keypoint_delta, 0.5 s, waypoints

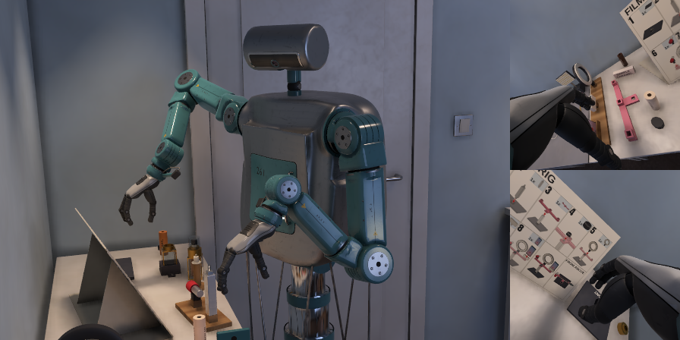R -368 531 1866, 0 100 0, -95 0 -32, 46, tips 15 16 124, 24 77 126, 6 78 125. L -41 529 1337, 0 100 0, 81 0 59, 96, tips 15 12 123, 21 -106 124, 4 -106 125. Base. Camera 735, -1 20 98, 100 3 0

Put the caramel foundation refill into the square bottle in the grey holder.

R519547687505499498494499502t500499500i500500500m500500500 L500500500 B500500500
